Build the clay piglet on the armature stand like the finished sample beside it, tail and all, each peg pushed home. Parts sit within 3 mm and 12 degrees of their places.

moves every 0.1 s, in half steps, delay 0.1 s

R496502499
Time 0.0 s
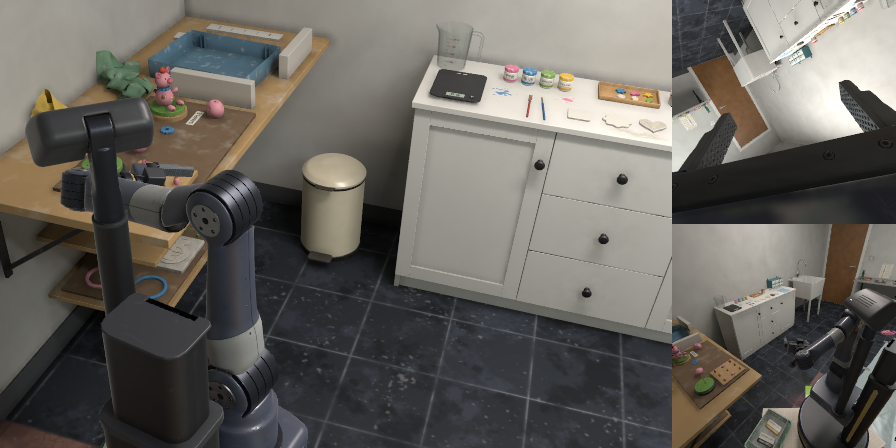C535 R447706569585527545459480589110e463669499

R494506498499502508500
R491516496498506523500
R489522496497510531500
R489522496496510533500
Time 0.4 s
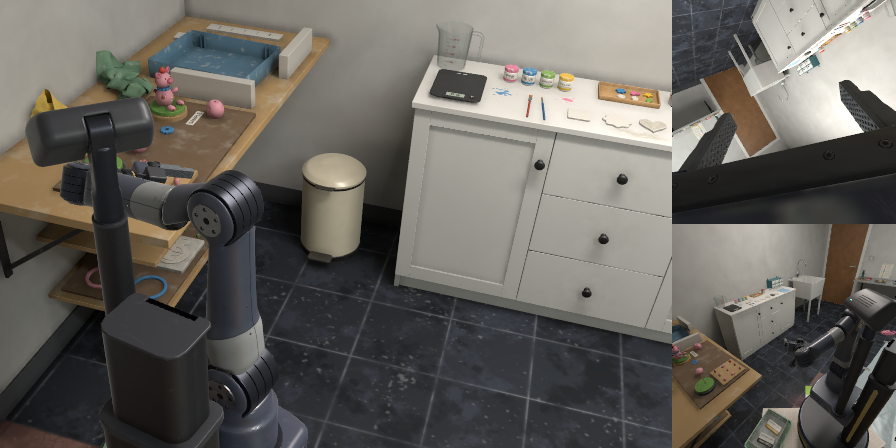C535 R446708568582539541465476591110e464669499

R489522496496508533500
R488522493498508533500
R487522495498510533500
R487520495497510531500
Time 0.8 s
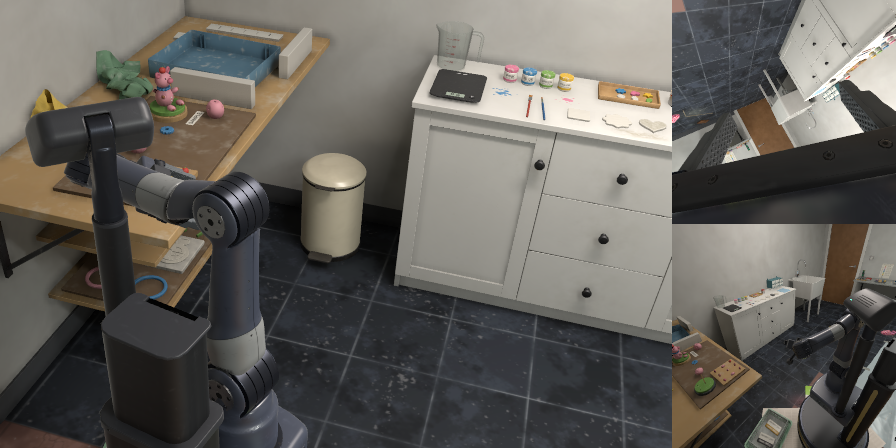C535 R444713567572559535479471593110e466669498

R487520495496510533500
R485520494496508533500
R484520496496508533500
R484520496496510533500
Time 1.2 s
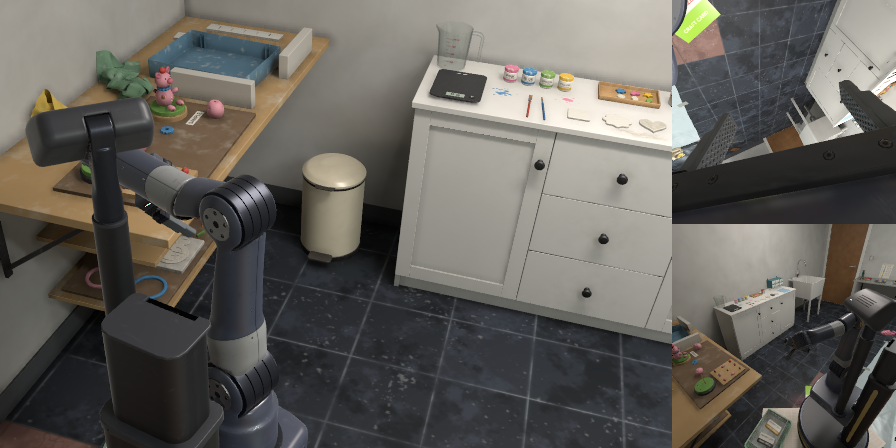C535 R442717567560575530491470595110e469669496

R489514496498508523500
R493506497500502511500
hold
hold
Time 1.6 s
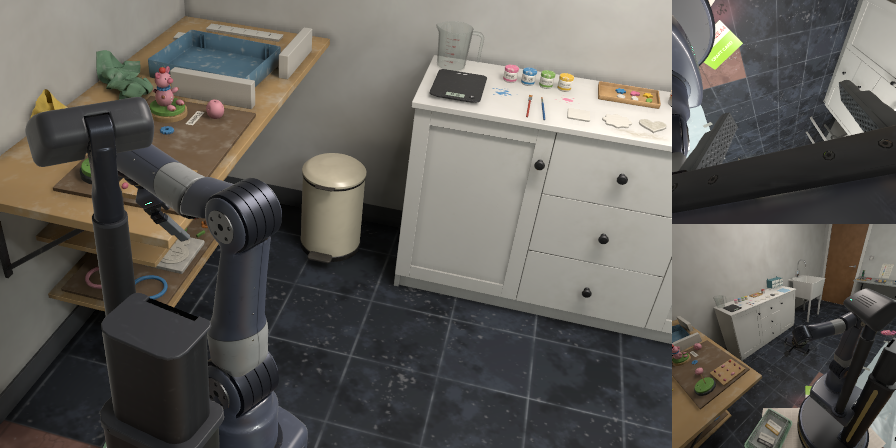C535 R441719566549583527499470595110e471669494

hold
hold
R496504499
R494506498
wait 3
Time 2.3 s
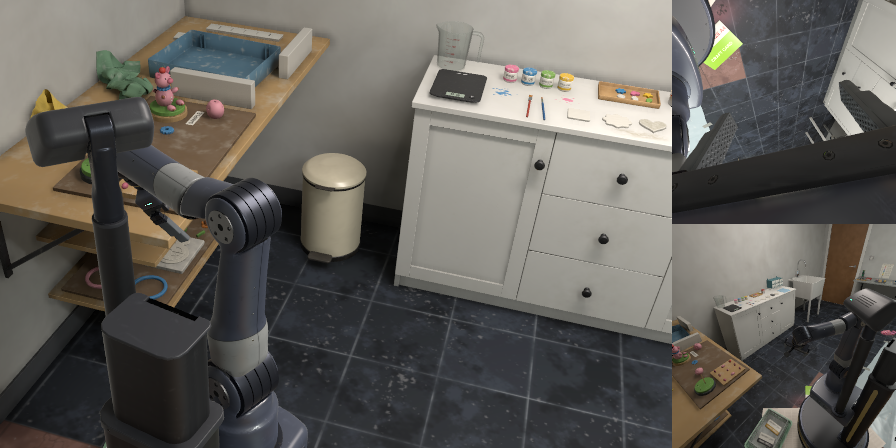C535 R441719566549583527499470595110e471669494

B500500499
B500500495
B500500490
B500500485
B500500480
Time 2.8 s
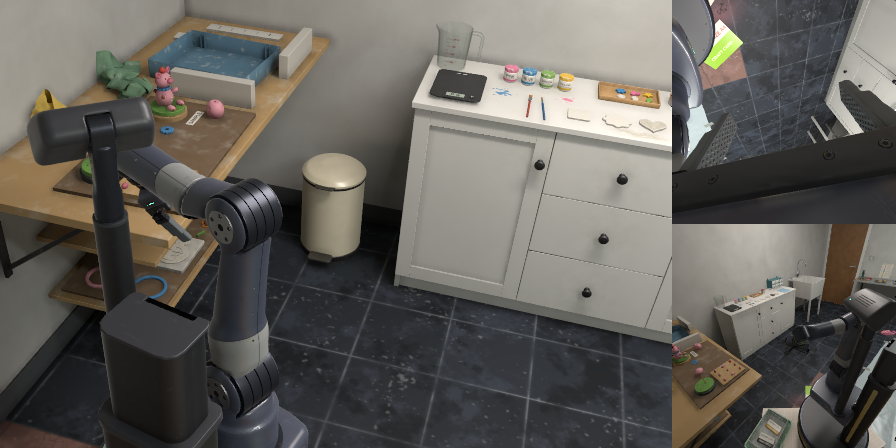C535 R443719567550583525501470595110e471669494

B500500475
B500500470
B500500465
B500500460
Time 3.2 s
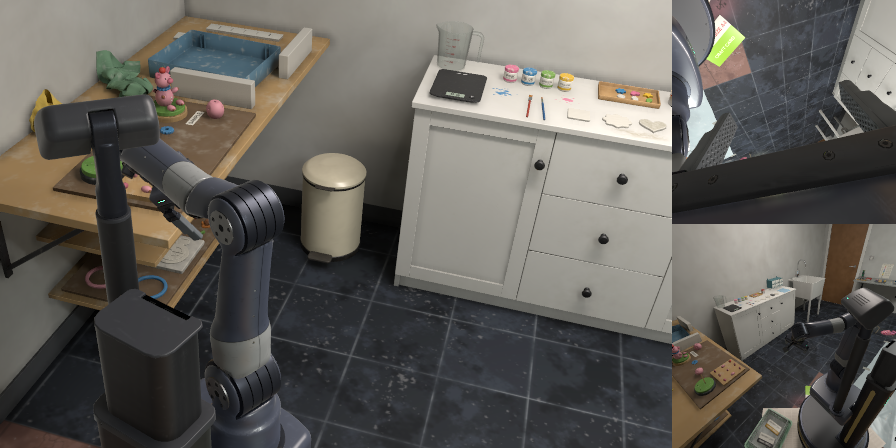C535 R449719568552583522509470595110e472669493

B500500457
B500500452
B500500447
B500500444
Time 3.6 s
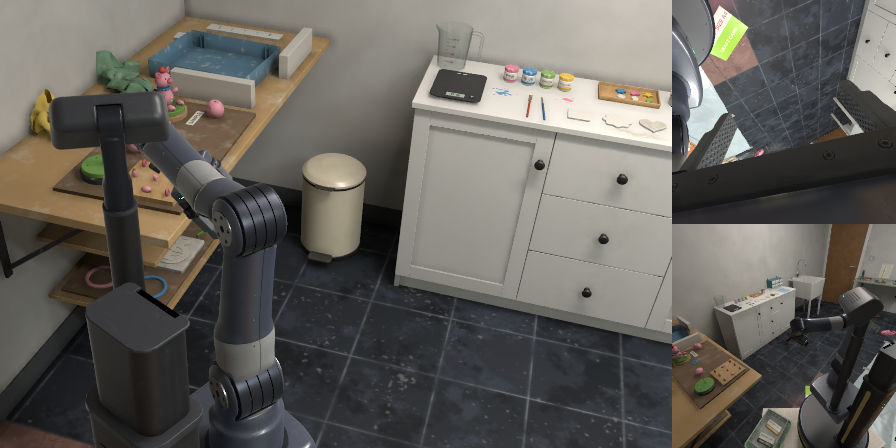C535 R463719569555583513524470592110e474669491

B500500440
B498500433
B495501427
B493503421
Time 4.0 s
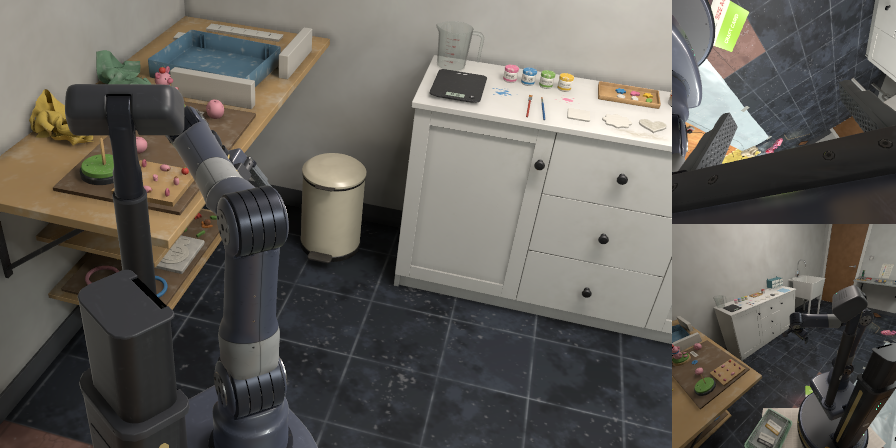C535 R480719568556583502540470587110e477669487

B494503421
B499502421
B504500422
B507498420
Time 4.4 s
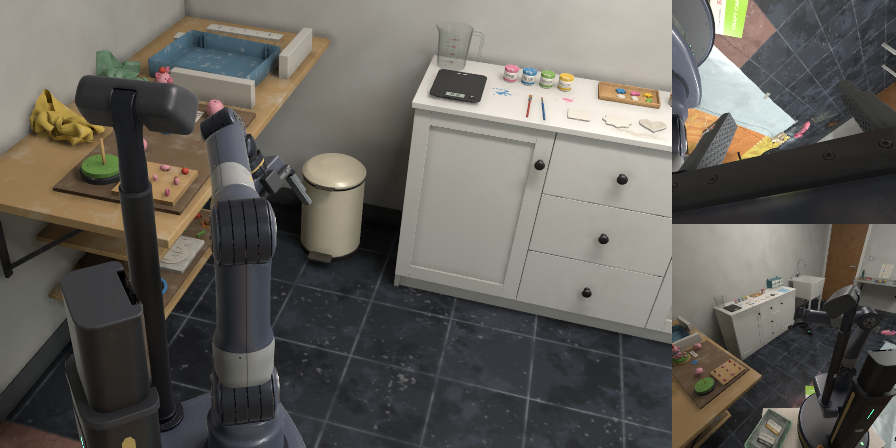C535 R496719561555583490559470575110e474669484

B508497415
B505499416
B501500416
B499500415
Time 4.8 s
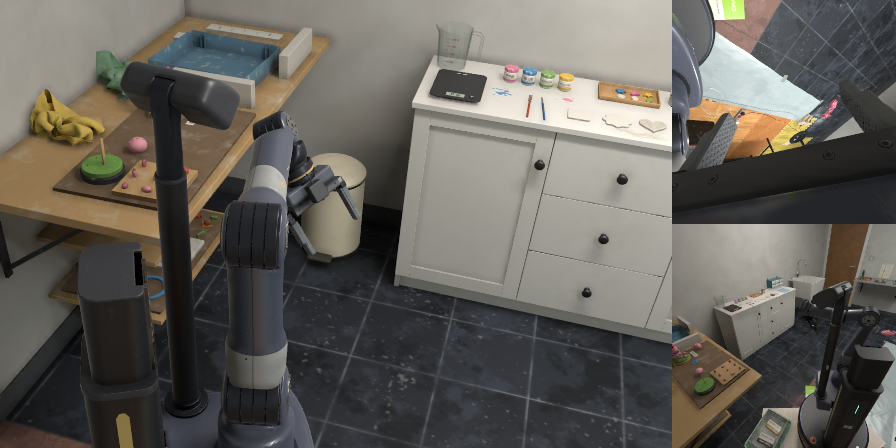C535 R518719549551583475577470557110e477669478

B499500416
B499500414
B499501415
B499500416
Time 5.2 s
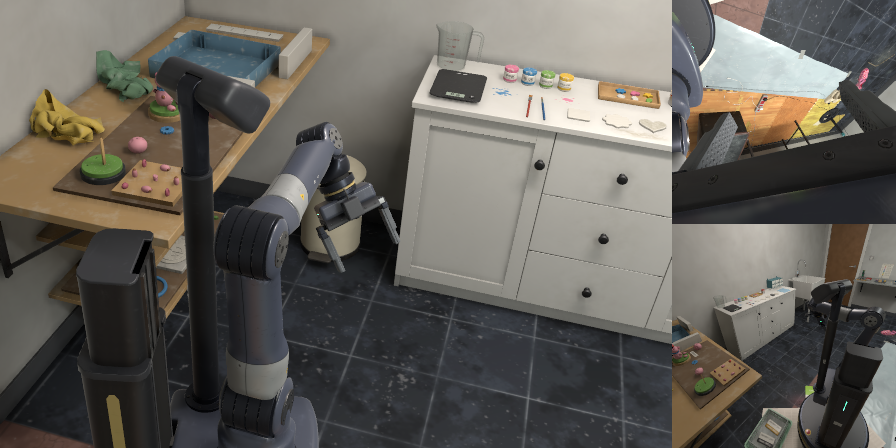C535 R533719532542583463589470535110e475669474

B501500418
R492500505498500499500 B501500418
B500500417
B499499421
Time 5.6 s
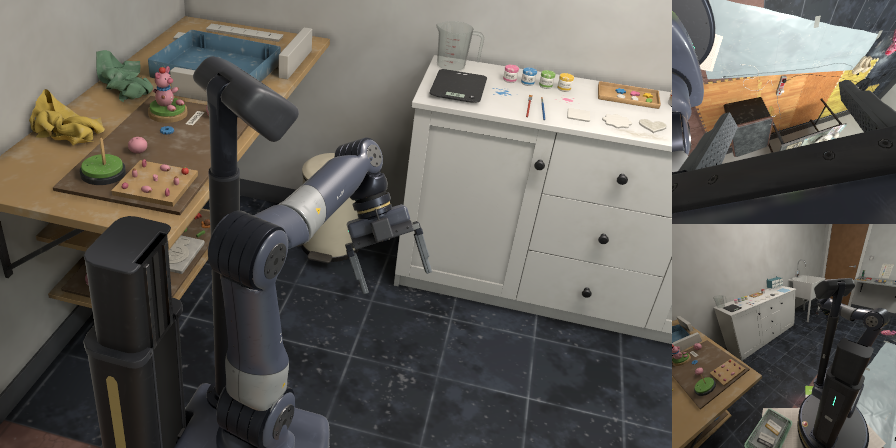C535 R543719516532582452595470512110e473669472

B500499422
B500500425
B500500427
B500500430
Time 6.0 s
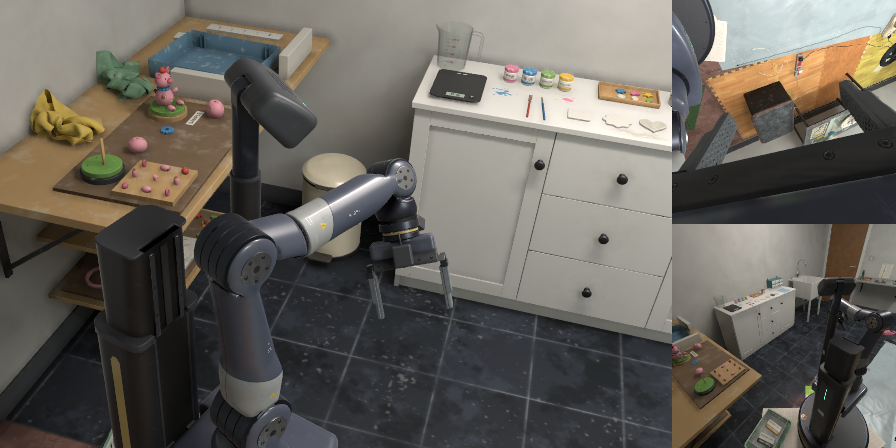C535 R548719494520583447595470489110e469669469

B500500432
B499501436
B499501439
B500499443
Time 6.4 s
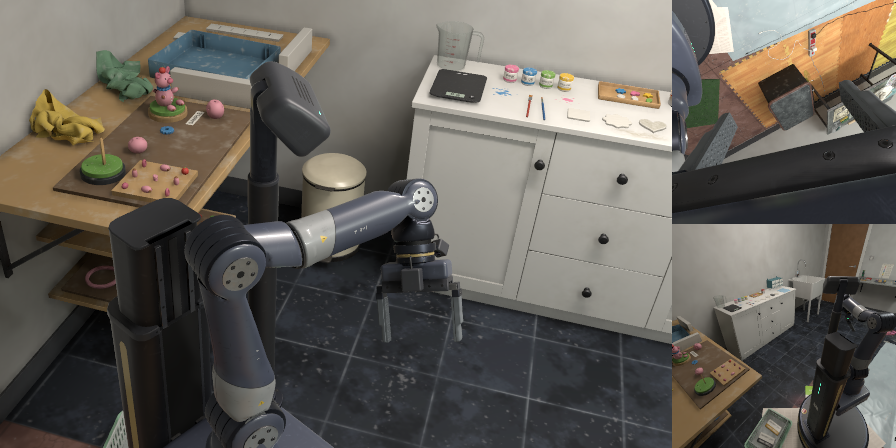C535 R548719478510582444591470471110e467669469

B501496443
B499493444
B497493447
B496496456
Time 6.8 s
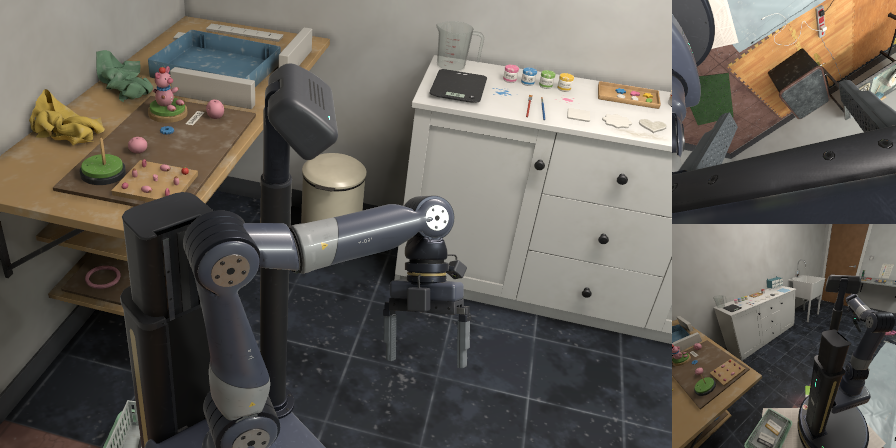C535 R547719463501583443585470457110e465669468

B498501464
B501505472
R500502504 B504508477
B507510483
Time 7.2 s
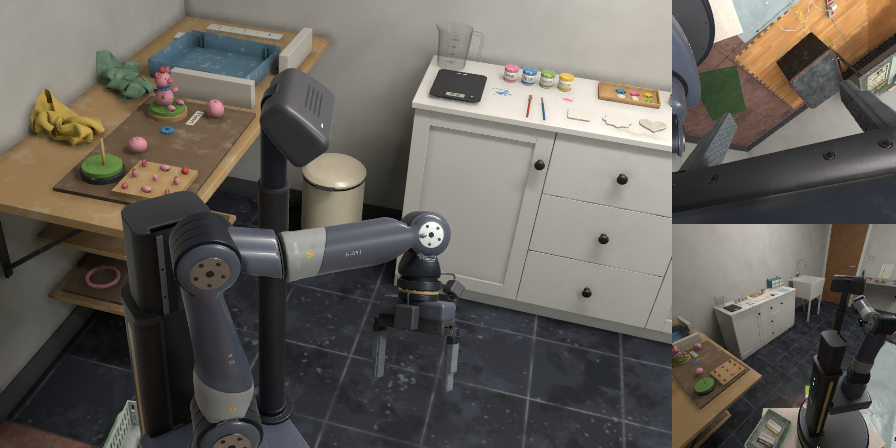C535 R542719456495582444581470450110e462669468

B506509488
B504506492
hold
hold
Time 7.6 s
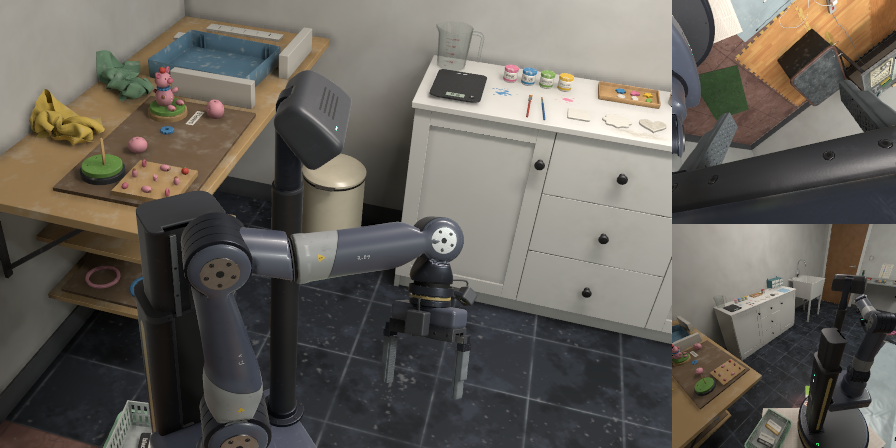C535 R546719454494582444580470447110e466669468

hold
hold
hold
hold
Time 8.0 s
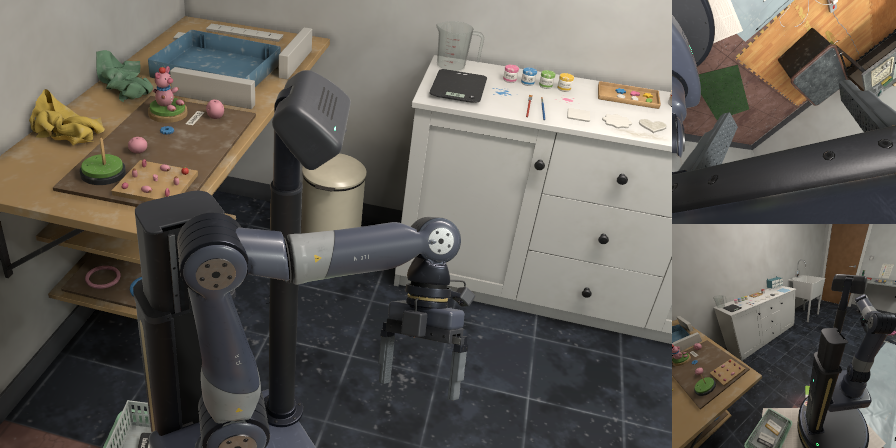C535 R544719453493582444579470447110e464669468

hold
hold
hold
hold
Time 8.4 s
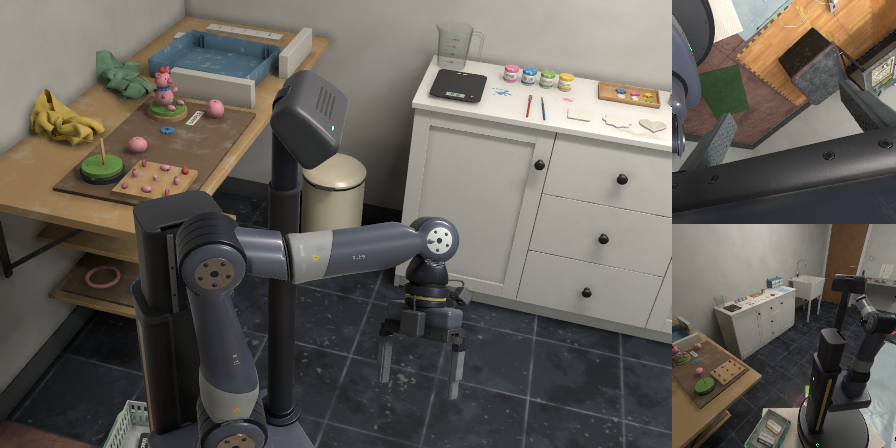C535 R544719453493582444579470447110e464669468

B500500500
B501499501
B503498504
B506498509
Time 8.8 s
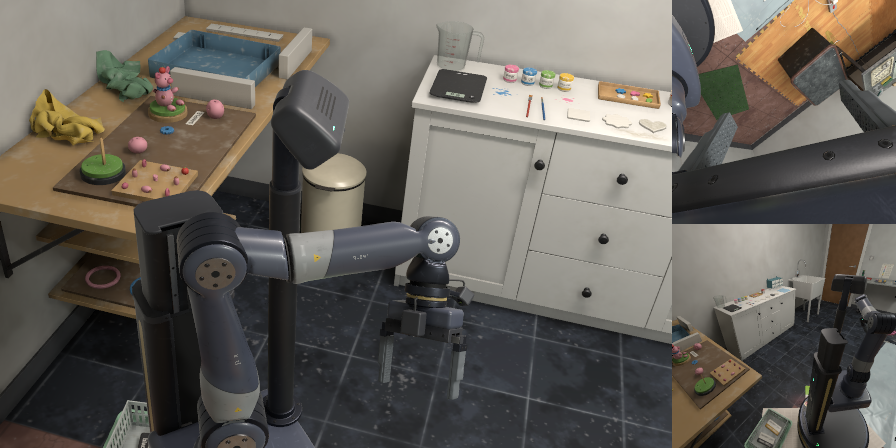C535 R544719453494582444580470447110e464669468

B510497515
B514496520
B518495524
B521495528
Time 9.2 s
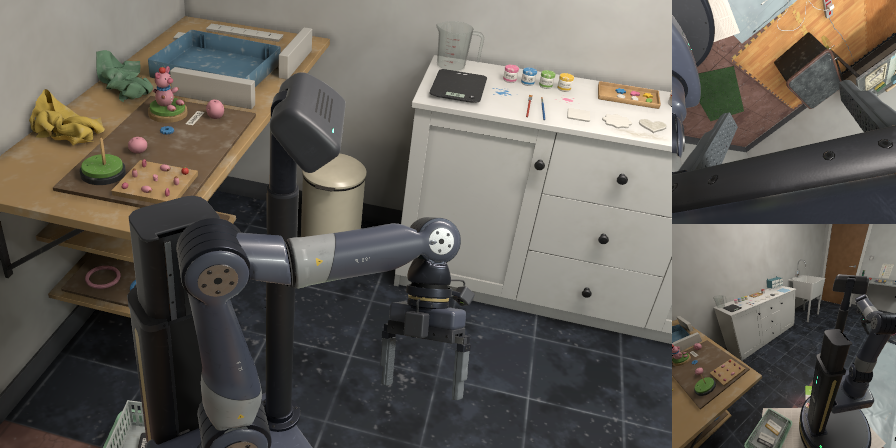C535 R546719452496582443582470451110e465669464

B524494533
B526493537
B529492541
B532491544
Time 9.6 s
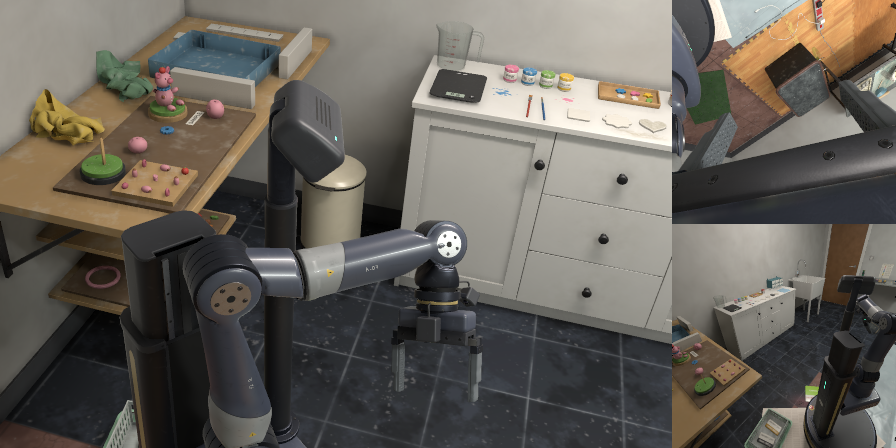C535 R552719450503582443587470461110e471669451

B535490548
B537490552
B540489556
B542489559
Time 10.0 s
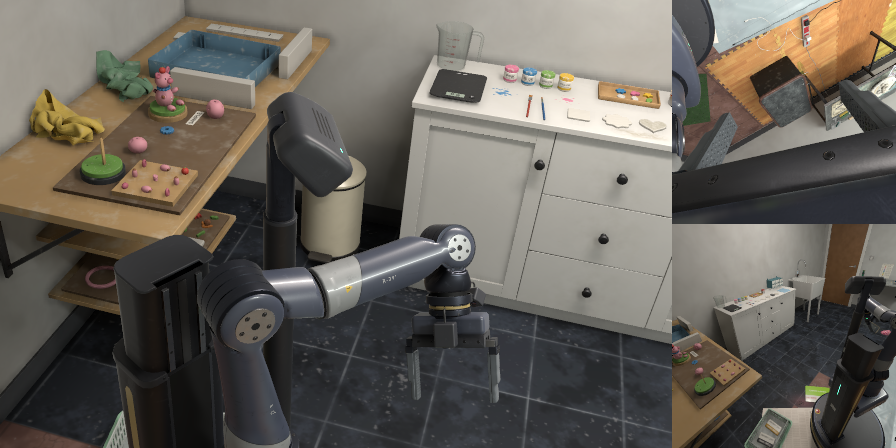C535 R561719448512582445592470475110e480669437

B545488563
B548488566
B549488567
B551486570
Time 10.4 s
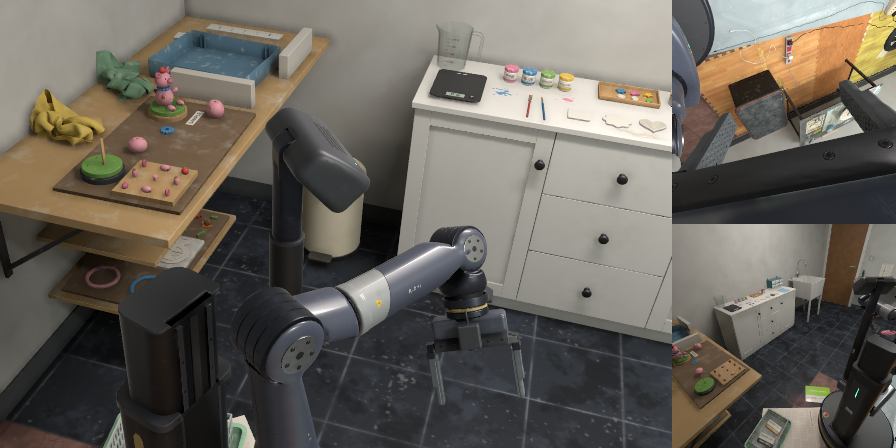C535 R571719449523582448595470495110e496669421

B550485571
B553486574
B555486577
B558485580
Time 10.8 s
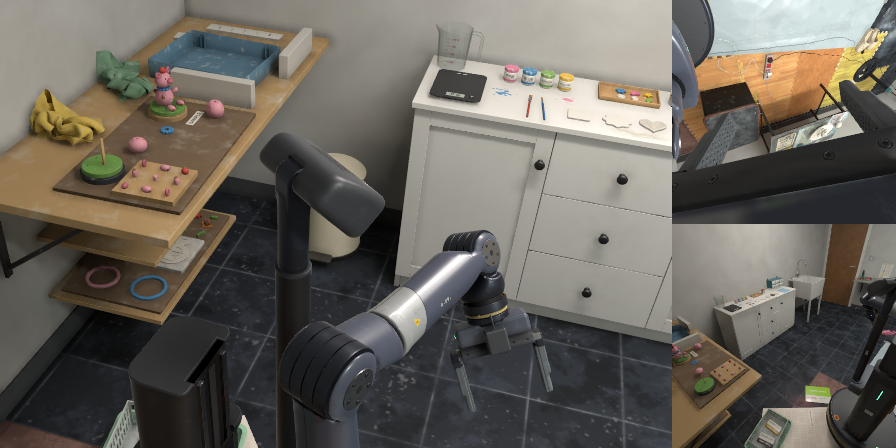C535 R584719451534582455594470516110e518669409

B558485581
B561485584
B561485585
B562485585
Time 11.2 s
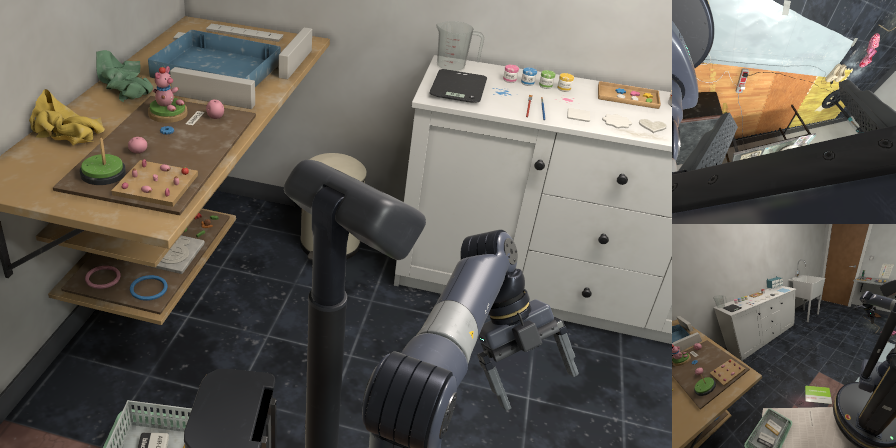C535 R598720459544582464587471540110e542669399

B564485586
B563484585
B563484584
B563485586
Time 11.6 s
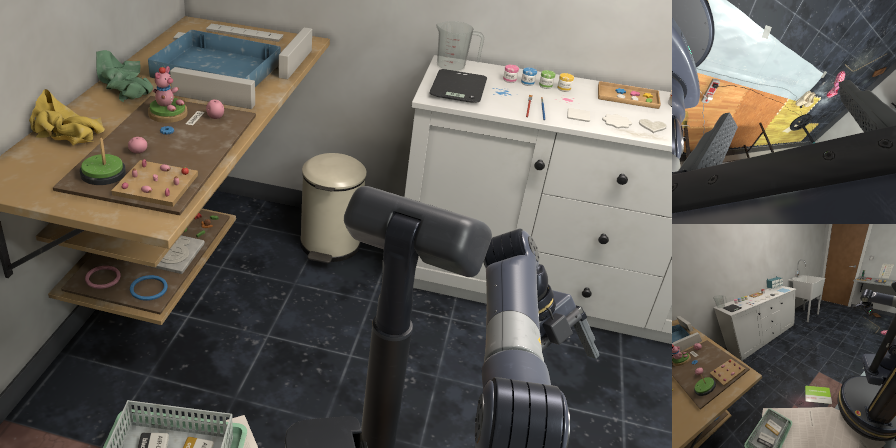C535 R608719465552583478574470560110e571669395

B562485587
B560485585
B564487587
B560486582
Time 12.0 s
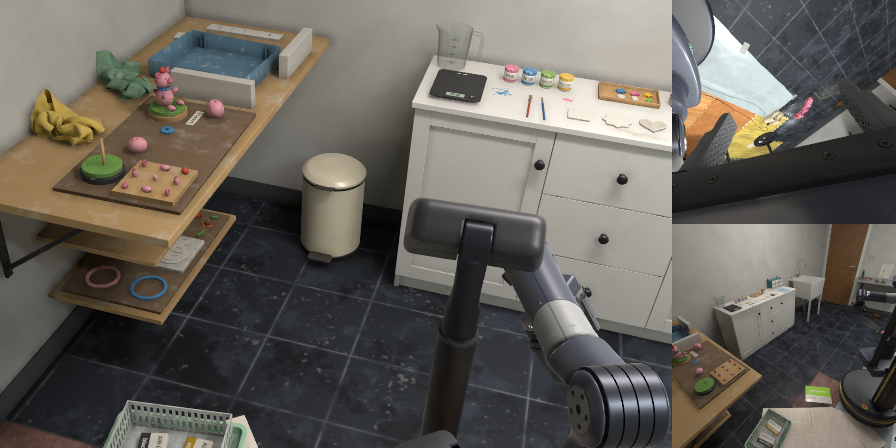C535 R616719477556582492555470578110e599669397

B558486582
B558486581
B556486578
B554486577
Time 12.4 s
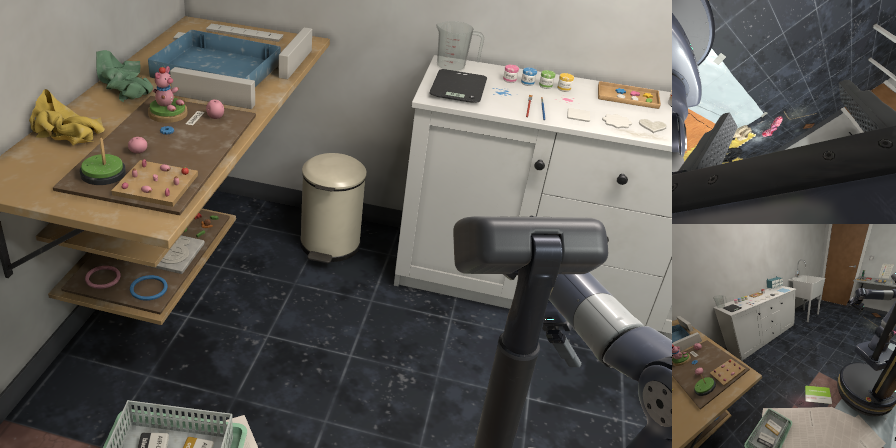C535 R621719491556582506534470589110e624669409

B553486574
B552487571
B551486570
B548487568
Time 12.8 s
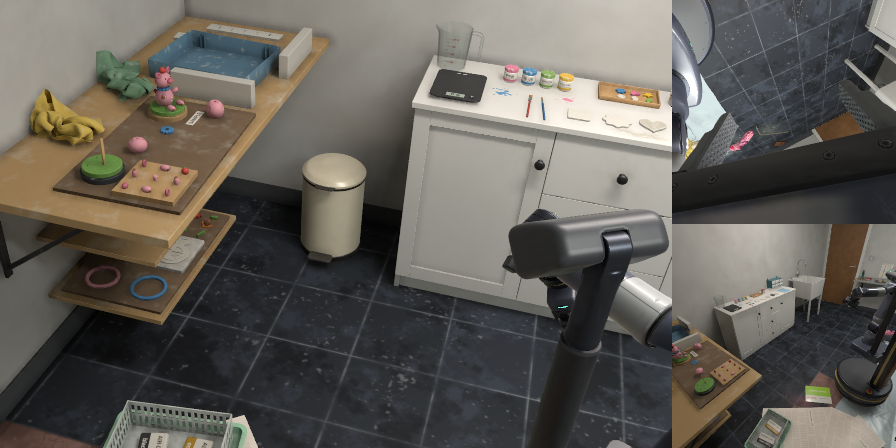C535 R623719503553583518514470594110e643669425

B545488563
B544489561
B542489557
B539489554
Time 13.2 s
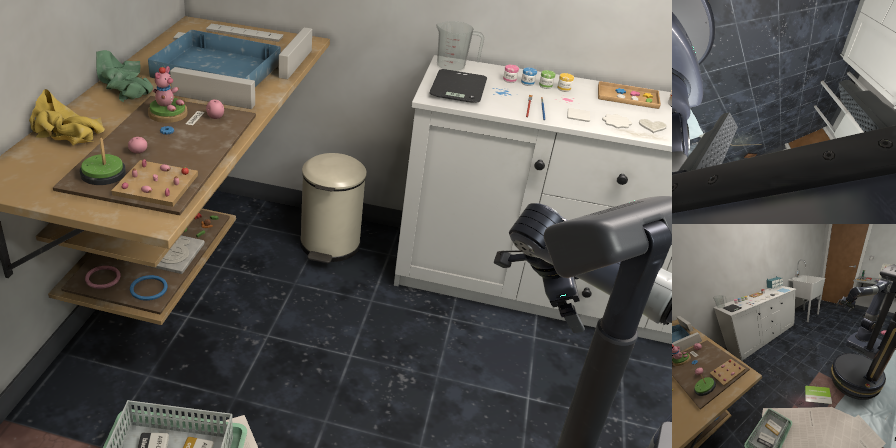C535 R621719514549582528496470595110e656669441

B536490550
B533490547
B530491542
B528492539
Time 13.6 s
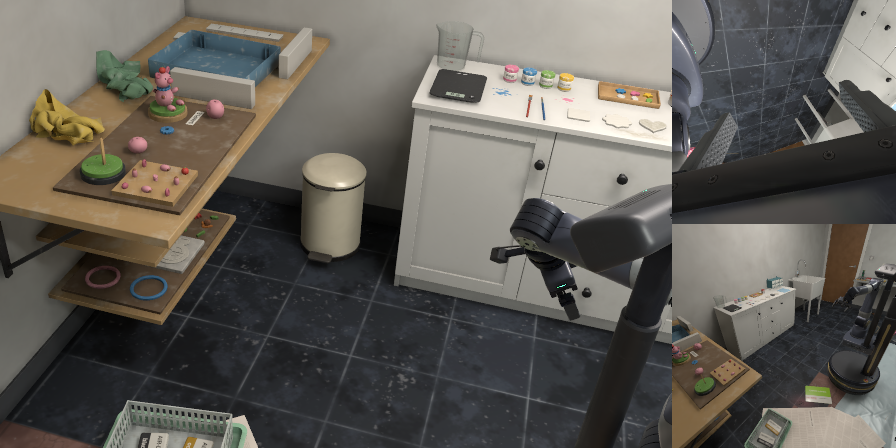C535 R619719520545582534483470594110e662669451

B525493534
B521493530
B518494526
B515495521
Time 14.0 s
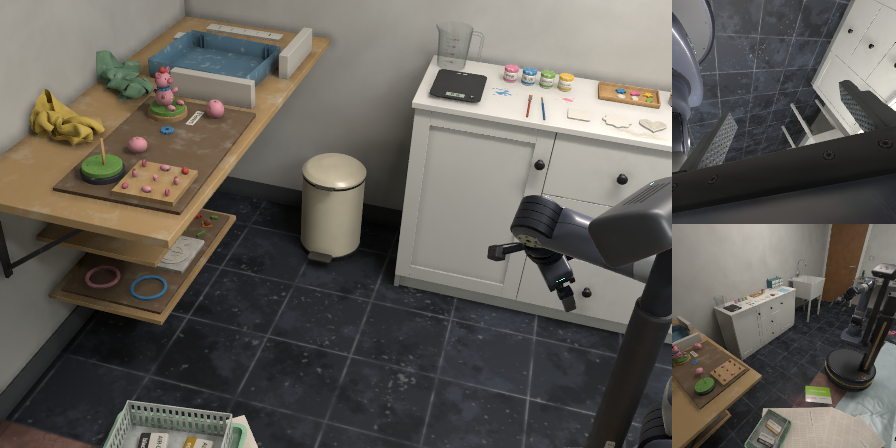C535 R618719525541582539473470591110e668669463

B511496516
B509498512
B506499508
hold
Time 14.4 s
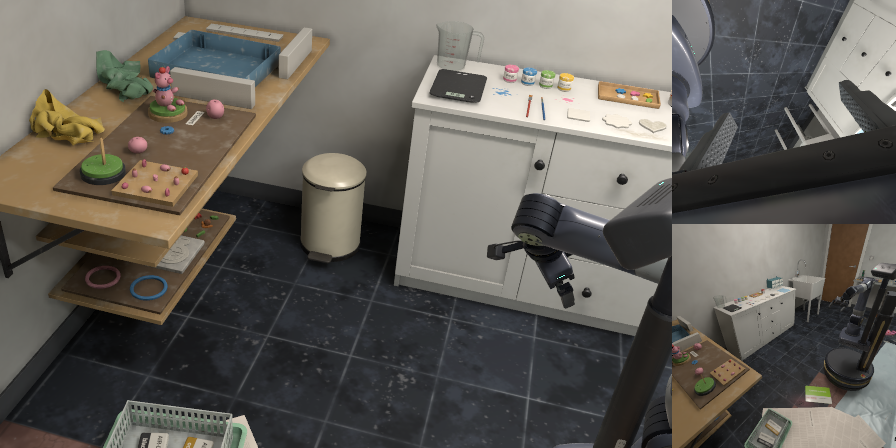C535 R616719528539583540470470590110e668669468

hold
hold
hold
hold
B502500502
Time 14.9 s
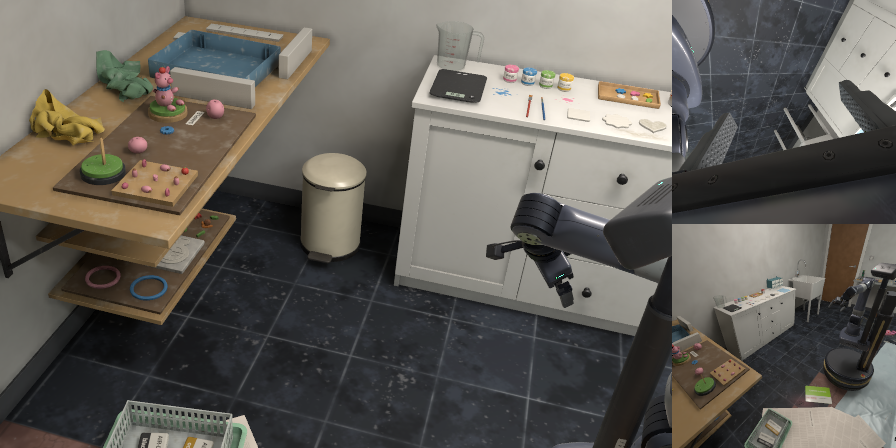C535 R616719528539583541470470590110e668669468

B506499505
B510498508
B514498511
B518498515
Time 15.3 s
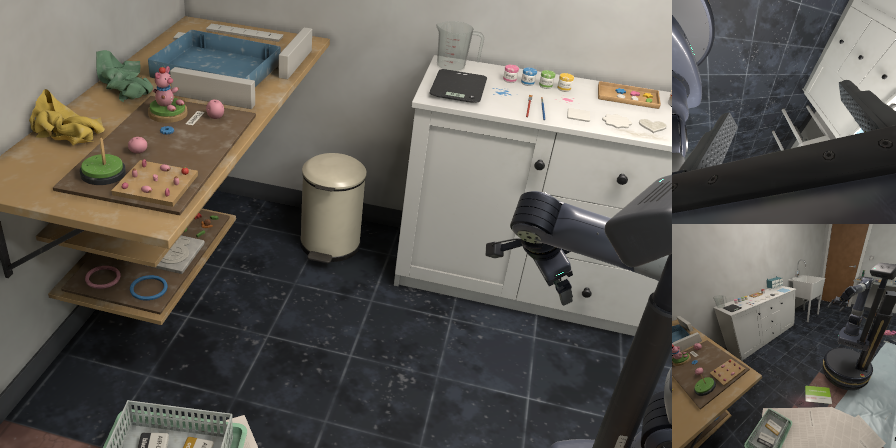C535 R616719530538583541468470590110e669669472

B523497519
B527496522
B531495525
B534495528
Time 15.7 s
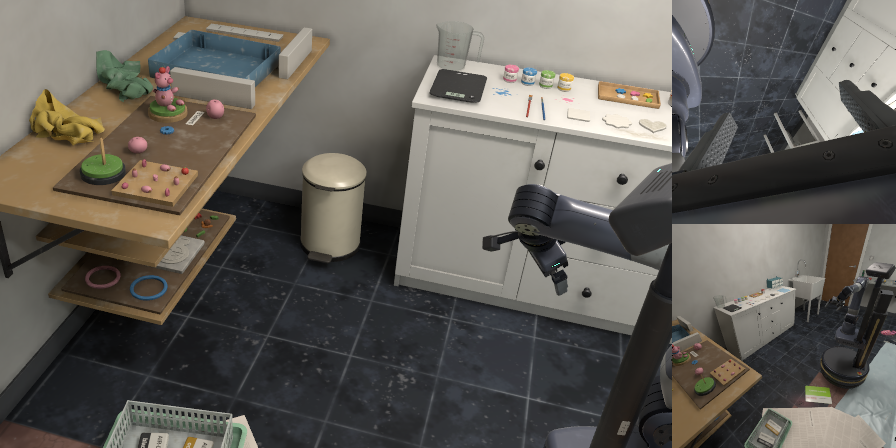C535 R614719538536582544462470587110e671669484

B538495532
B541496536
B545495537
B550493540
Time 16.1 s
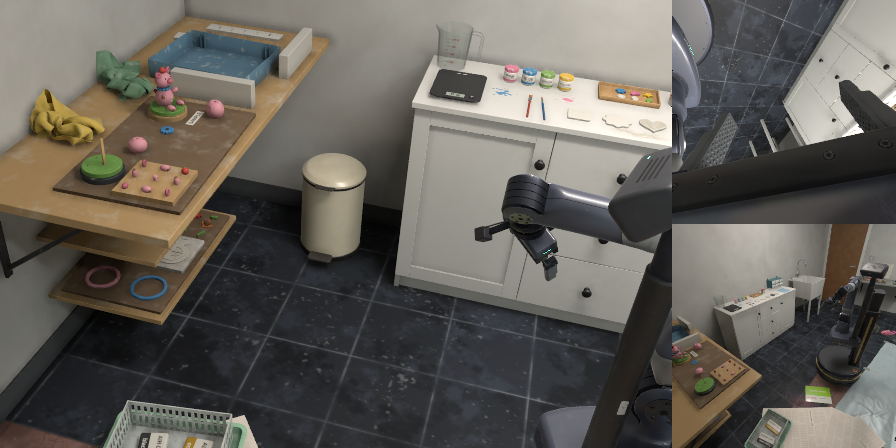C535 R610719548532582547454470584110e673669496

B553493543
B556493546
B558493548
B560493549
